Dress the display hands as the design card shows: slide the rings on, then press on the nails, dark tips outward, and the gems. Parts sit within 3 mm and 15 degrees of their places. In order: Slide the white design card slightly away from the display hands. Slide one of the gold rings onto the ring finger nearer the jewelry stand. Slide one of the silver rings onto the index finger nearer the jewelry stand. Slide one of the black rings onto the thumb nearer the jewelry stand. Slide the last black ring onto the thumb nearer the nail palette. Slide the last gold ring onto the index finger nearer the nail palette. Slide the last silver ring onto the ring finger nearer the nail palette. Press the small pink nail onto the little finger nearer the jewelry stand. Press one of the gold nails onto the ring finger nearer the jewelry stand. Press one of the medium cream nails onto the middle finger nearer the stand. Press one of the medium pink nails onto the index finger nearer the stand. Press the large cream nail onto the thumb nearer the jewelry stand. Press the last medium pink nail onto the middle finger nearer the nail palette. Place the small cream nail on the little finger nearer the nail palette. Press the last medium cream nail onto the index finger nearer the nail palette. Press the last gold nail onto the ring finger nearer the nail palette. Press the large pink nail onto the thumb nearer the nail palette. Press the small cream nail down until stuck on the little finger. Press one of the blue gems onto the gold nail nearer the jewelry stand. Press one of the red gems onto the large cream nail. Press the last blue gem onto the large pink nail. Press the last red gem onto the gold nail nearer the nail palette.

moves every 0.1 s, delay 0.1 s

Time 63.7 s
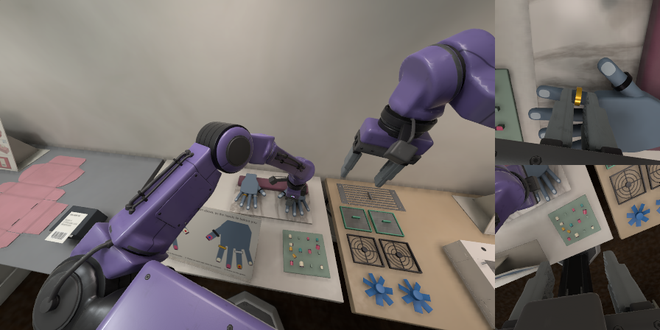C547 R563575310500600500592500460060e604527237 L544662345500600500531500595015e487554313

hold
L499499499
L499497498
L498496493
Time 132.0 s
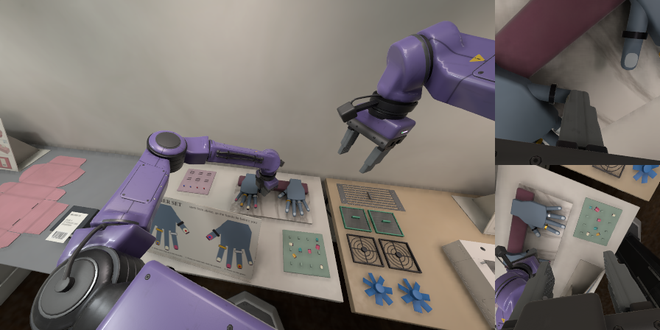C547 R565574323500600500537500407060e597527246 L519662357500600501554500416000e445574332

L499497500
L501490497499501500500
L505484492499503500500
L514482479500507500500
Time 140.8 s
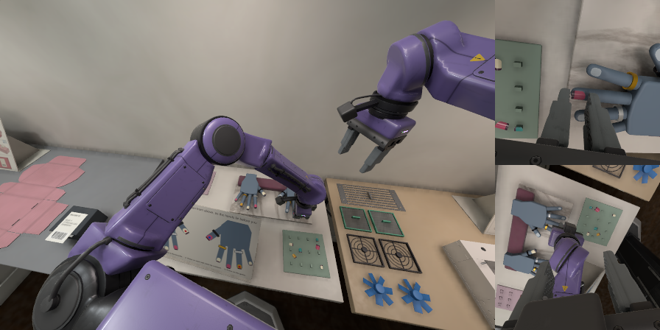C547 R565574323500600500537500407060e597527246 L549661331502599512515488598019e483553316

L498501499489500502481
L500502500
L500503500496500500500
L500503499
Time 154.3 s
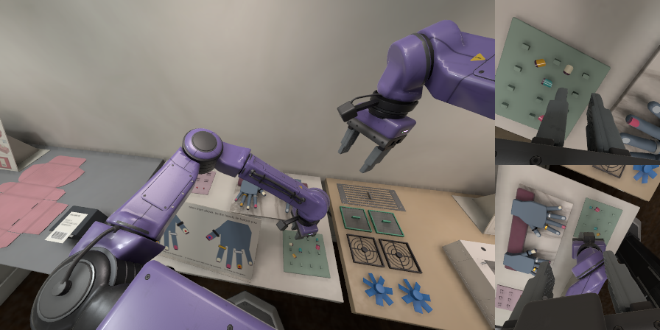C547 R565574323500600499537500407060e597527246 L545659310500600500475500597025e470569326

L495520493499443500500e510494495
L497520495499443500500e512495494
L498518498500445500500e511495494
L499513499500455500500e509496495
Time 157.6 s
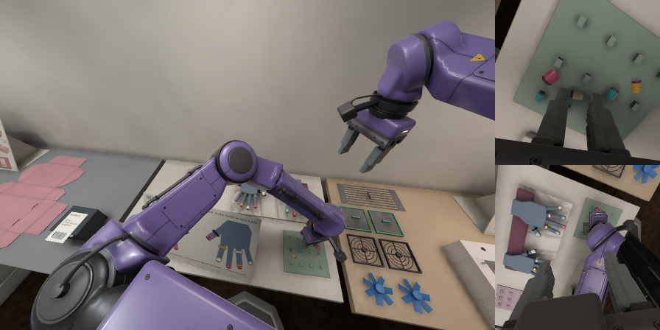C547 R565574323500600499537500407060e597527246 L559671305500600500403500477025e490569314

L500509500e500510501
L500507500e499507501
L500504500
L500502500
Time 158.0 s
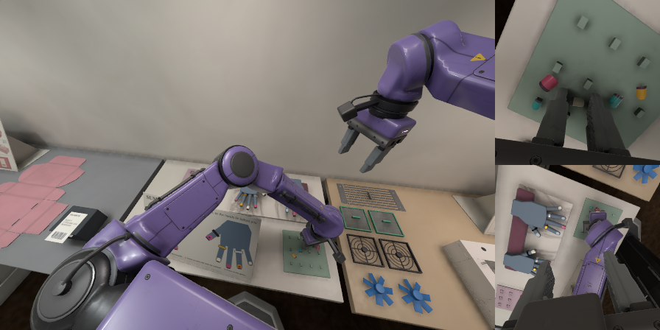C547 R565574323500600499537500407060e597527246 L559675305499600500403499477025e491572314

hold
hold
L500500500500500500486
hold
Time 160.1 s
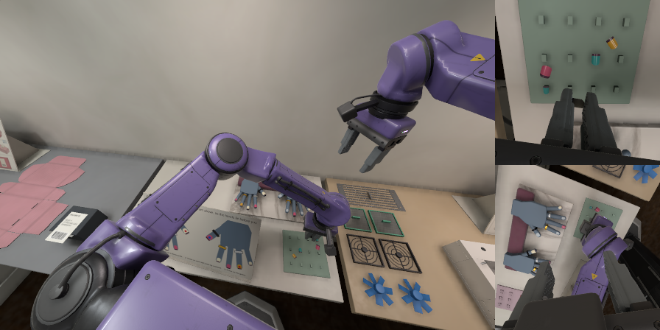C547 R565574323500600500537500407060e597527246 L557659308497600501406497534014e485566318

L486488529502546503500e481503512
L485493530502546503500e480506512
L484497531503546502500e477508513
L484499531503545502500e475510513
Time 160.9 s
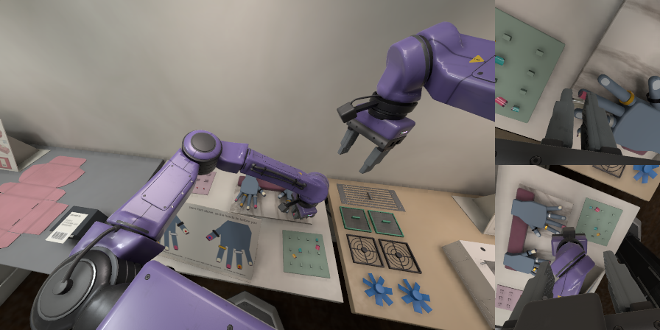C547 R565575323500600500537500407060e597527246 L546656329499599511488489599014e470571327

L491507517503536500500e480515507
L495506511502525500500e487511503
L498505504501513500500e495506502
hold
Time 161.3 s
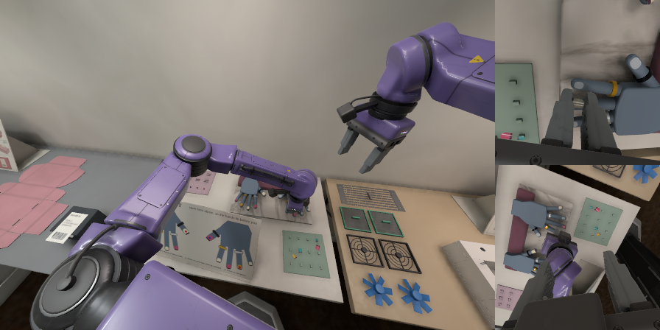C547 R565575323500600499537500407060e597527246 L544658335504599513528486595014e462575329

hold
hold
hold
L496503501
L492507502
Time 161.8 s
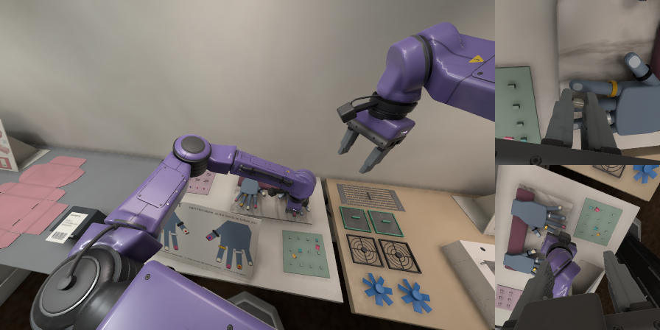C547 R565575323500600499537500407060e597527246 L543658335504599514530486594014e462576329

L491511502
L493511501499500500500
L496508501
L498505501
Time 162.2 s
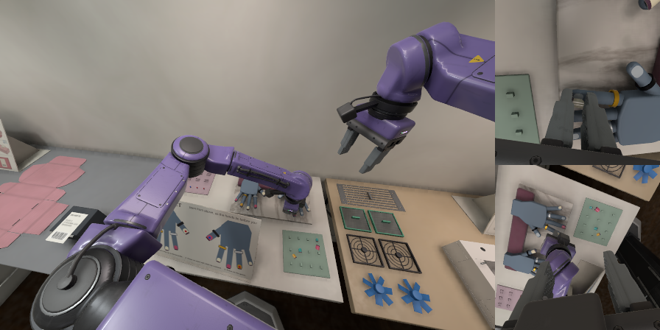C547 R565575323500600499537500407060e597527246 L541661336504599513530486594014e460577330

hold
hold
hold
L500500500500500500510
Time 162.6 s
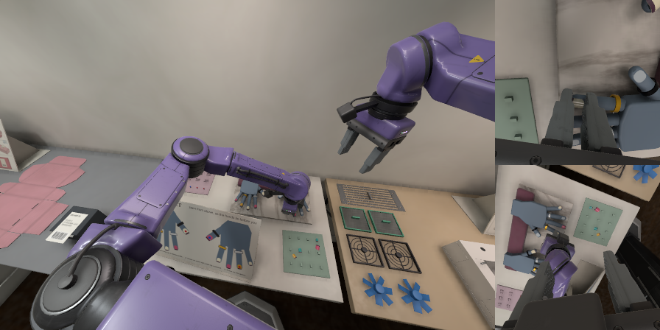C547 R565575323500600499537500407060e597527246 L540663336504599513530487594014e460578330

L500500500500500500505
hold
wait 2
L500496500
L500493499
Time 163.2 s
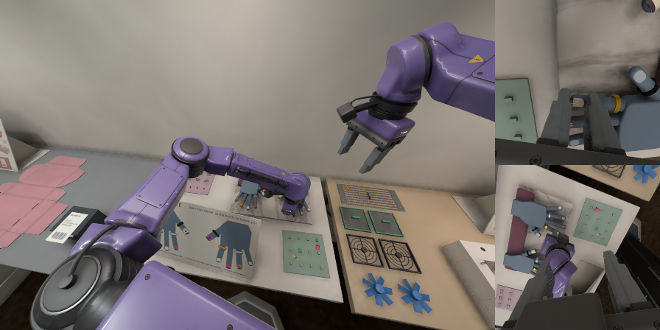C547 R565575323500600499537500407060e597527246 L540663336504599513530487594019e460578330

L501493498496500501500
L502496497492500503500
L502500497490500504500
L501501498490500503481
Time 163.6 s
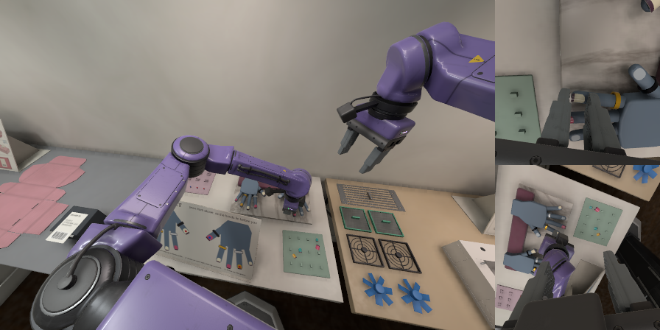C547 R565575323500600499537500407060e597527246 L541661335502600507530492595019e460577330

L500502499493500502500
L500502500
L500503500
L500504500
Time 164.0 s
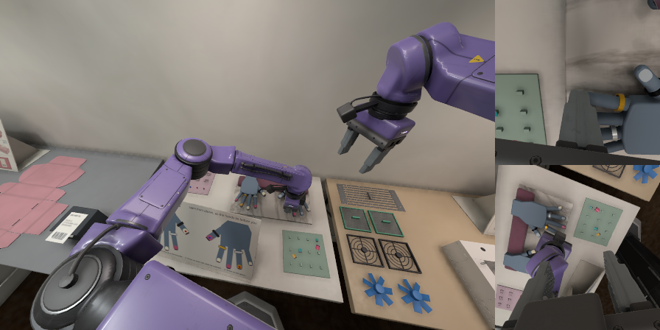C547 R565575323500600499537500407060e597527246 L541661335500600500531500595000e462578329

L500506500e499508500
L500507500e499508500
L500506500e500506500
hold
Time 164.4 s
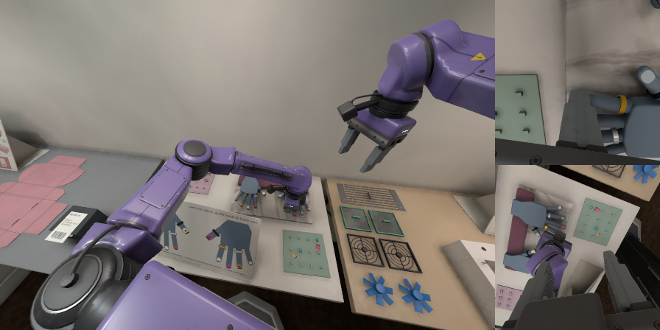C547 R565574323500600500537500407060e597526246 L541662335500600500531500595000e462579329

hold
hold
hold
hold
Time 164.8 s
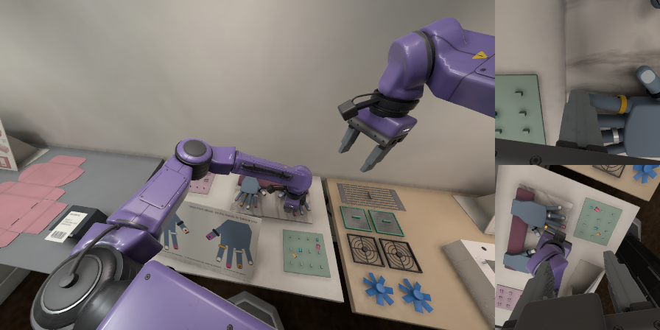C547 R565573323500600500537500407060e597526246 L541661335500600500531500595000e462579330

L499499500
L499493499500501500500
L499486494500503500500
L498481485500507500500
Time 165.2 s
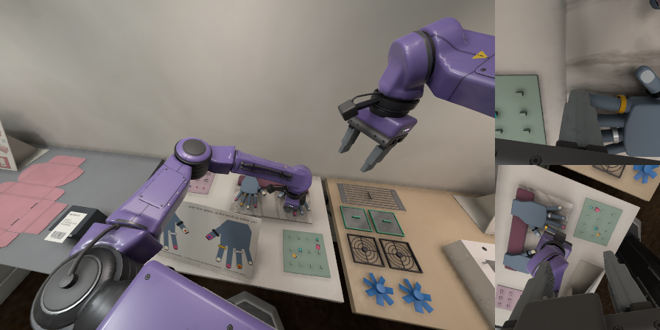C547 R565573323500600499537499407060e596526246 L541660335500600500531500595000e462578329

L496481465500513500500e494490502
L494485447500520500536e495491501
L493491433500524500500e500495500
L492498429500526500500e504496499
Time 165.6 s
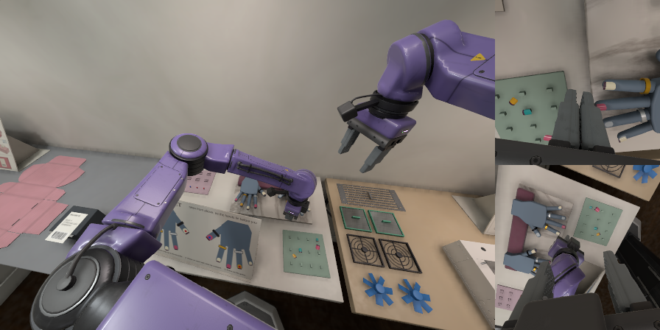C547 R565574323500600499537500407060e597527246 L540655322500600500546500589021e460575330

L492506429499526501500e509501498
L492515433499526501500e516507497
L493527445499526501500e517518495
L495535459500524500500e515524495
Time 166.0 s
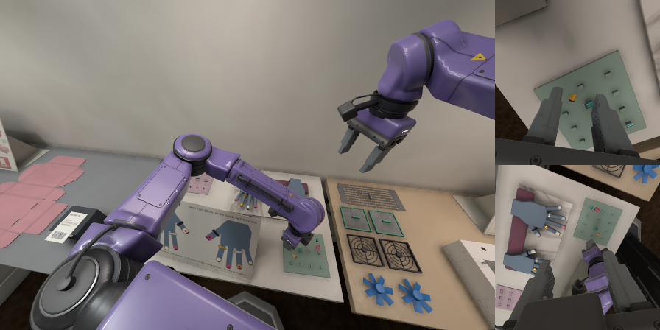C547 R565574323500600499537500407060e597527246 L537657299500600500571500570036e463575329

L497535476500519500500e509526496
L499527489500514500500e505520497
L500515497e503510498
hold
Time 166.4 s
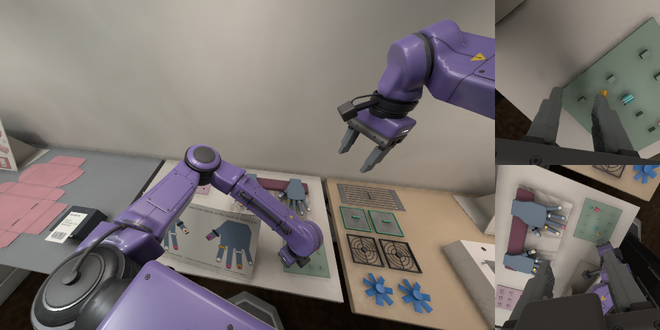C547 R565574323500600499537500407060e597527246 L536668290500600500585500552036e467583327

hold
hold
hold
L500505500499500499500
L500510500
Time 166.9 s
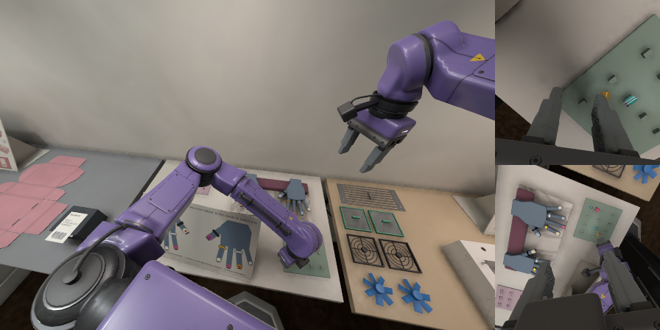C547 R565574323500600499537500407060e597527246 L536669290500600500586500551036e467584327

L500513500
L500512501
L500510500
L500508500
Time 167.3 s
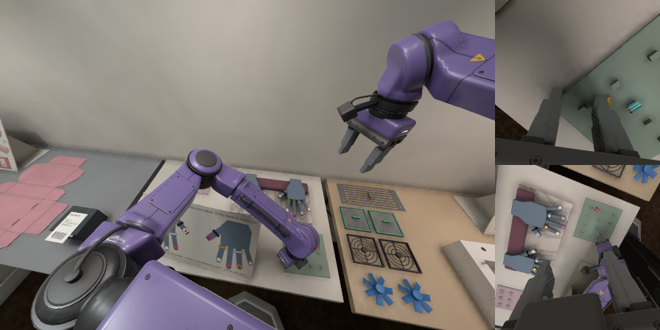C547 R565574323500600499537500407060e597527246 L536674290500600499586500551036e467586327

L501504501
L503501502
L506500502
L508500501e504504498
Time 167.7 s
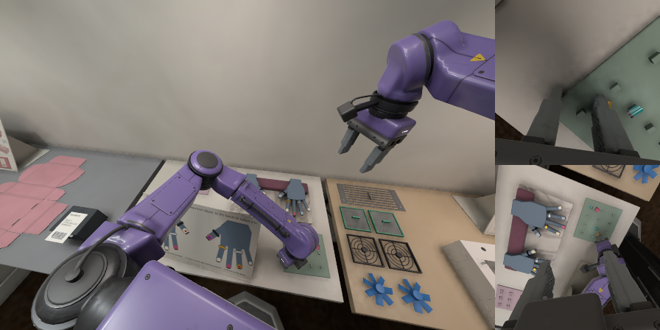C547 R565574323500600499537500407060e597527246 L536675291500600499586500551036e468587327

L508500500
L507500501
L505500501
hold
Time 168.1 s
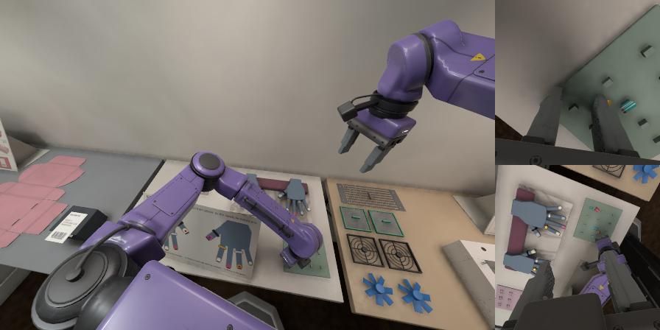C547 R565574323500600499537500407060e597527246 L539675291500600499586500551036e469588326

hold
hold
L500494499
L499488499
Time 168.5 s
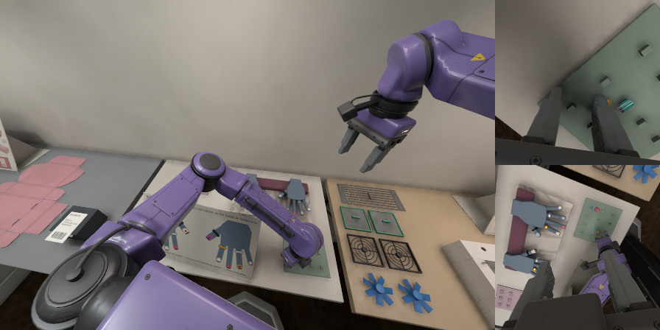C547 R565574323500600499537500407060e597527246 L540675291500600499586500551036e470588326

L499487499500505500500
L499490500500511500500
L501492501500524500500e497501501
L502491502500535500485e496503501
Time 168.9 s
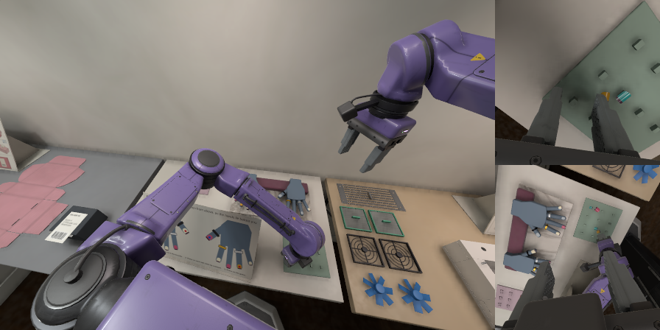C547 R565574323500600499537500407060e597527246 L539671291500600500590500545036e469585326

L504491503500543500500e498505500
L506492504500546500500e501504499
L508495505500546500500e502507498
L510497505500546500500e504508497
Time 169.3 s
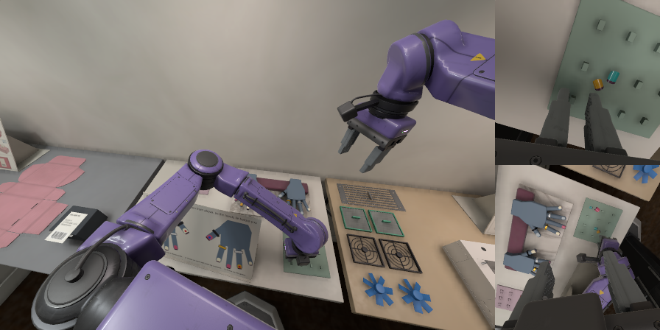C547 R565574323500600499537500407060e597527246 L541668292500600499600500496021e469586326

L510500505500546500500e503510497
L510503505500547500500e503510497
L507506504500547500500e501512497
L505507503500545500500e501511497
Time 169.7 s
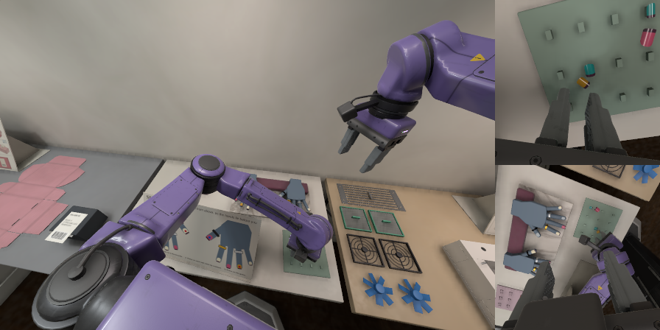C547 R565574323500600499537500407060e597527246 L544668294499600499583500444021e470589325

L503506502500536499500e500509498
L502504501500525499500e499506499
L500502500500513499500
hold
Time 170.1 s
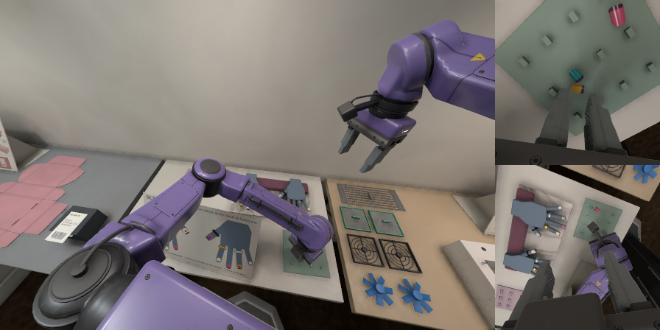C547 R565574323500600499537500407060e597527246 L545670295500600499554500416021e470593324

hold
hold
L501504501501498500500
L501508502501497501500
L501512501501497501500
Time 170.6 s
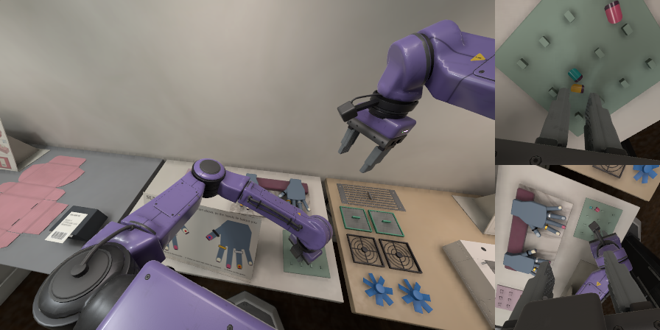C547 R565574323500600499537500407060e597527246 L545670295500600499552499415021e470593324

L501512501
L500510500
L500507500
L499504500
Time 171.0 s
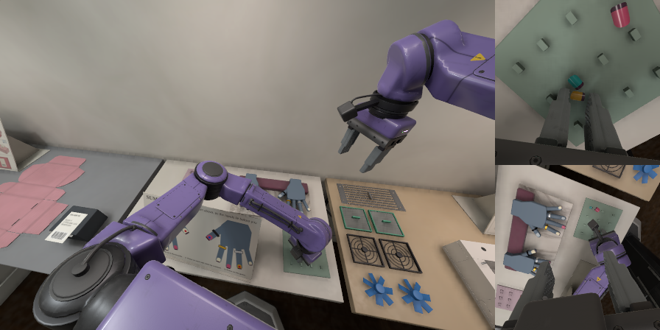C547 R565574323500600499537500407060e597527246 L545674295499600500554501416021e471595324

hold
hold
hold
L500501500500500500490
hold
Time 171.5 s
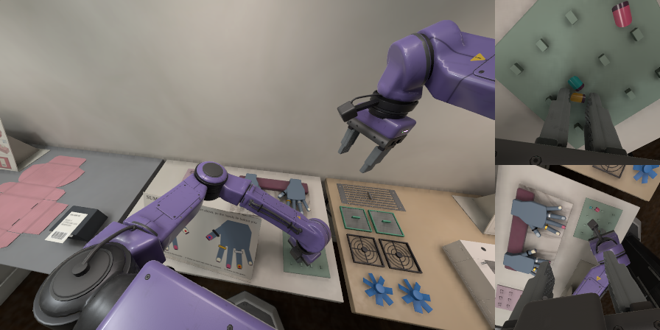C547 R565574323500600499537500407060e597527246 L545675295499600500554501416021e471595324

hold
hold
L500501500500500500496
L500501500500500500505
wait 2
L500493500e498499501
L500485500
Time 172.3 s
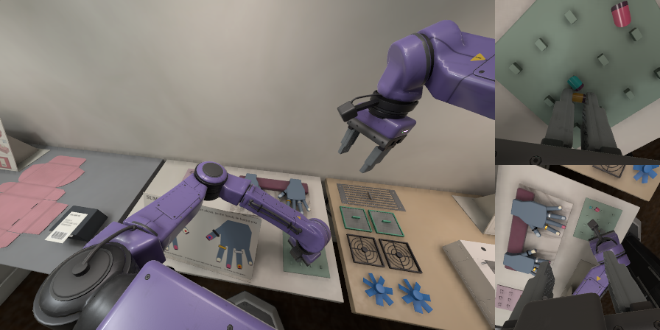C547 R565574323500600499537500407060e597527246 L546675295500600500554500416014e471595324

L500477501500502500500
L500473503501505501500
L503465513502510502500e501481504
L506458524504515502500e501478504
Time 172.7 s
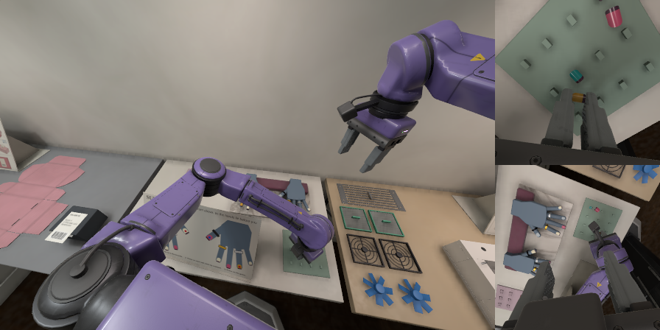C547 R565574323500600499537500407060e597527246 L545668295499600501551501414014e470592325

L510462539504519502500e498481504
L512472550505520502500e500488502
L513486558505520502500e501498500
L513494561505520501500e502504499
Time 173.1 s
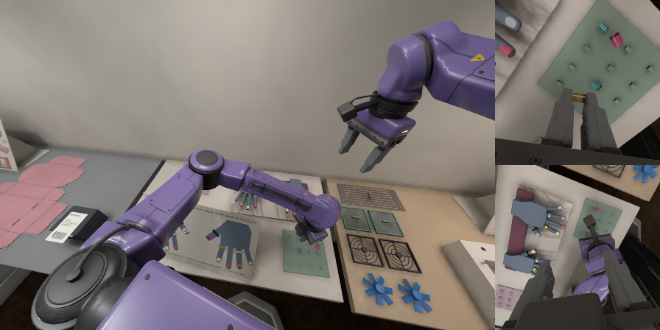C547 R565574323500600500537500407060e597527246 L549656309498600506531507405014e470585326

L513501558505520501500e502506498
L512505552505520500500e505509497
L509508538505516500500
L505509524504511500500
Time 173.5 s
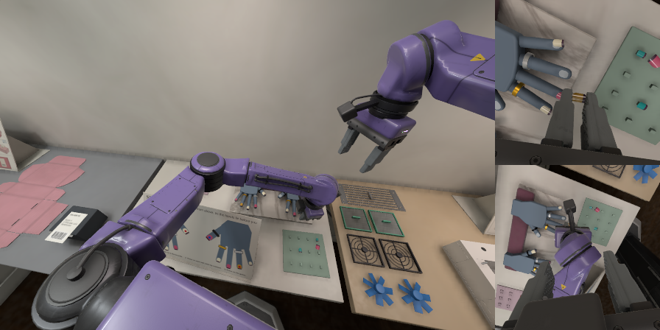C547 R565574323500600499537500407060e597527246 L553656328498599512508512401014e471587325

L502507511502506500500
hold
hold
hold
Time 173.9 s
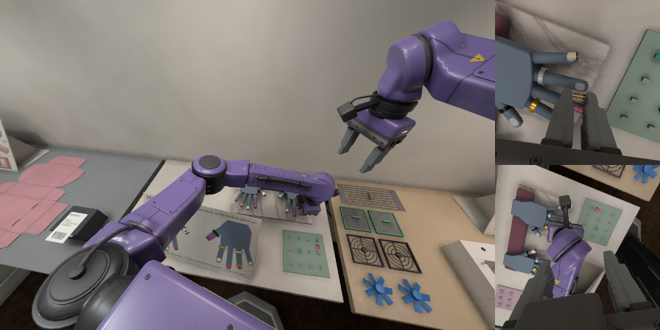C547 R565574323500600499537500407060e597527246 L554658333499599514500514401014e472589325

L502504500500500499500
L504507500
L505510500
L504510499
L502509499
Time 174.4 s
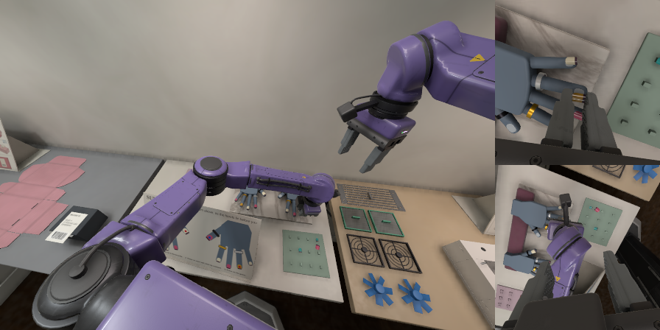C547 R565574323500600499537500407060e597527246 L555660333500599514500514401014e473590324

L500506499
hold
hold
L500500500
hold
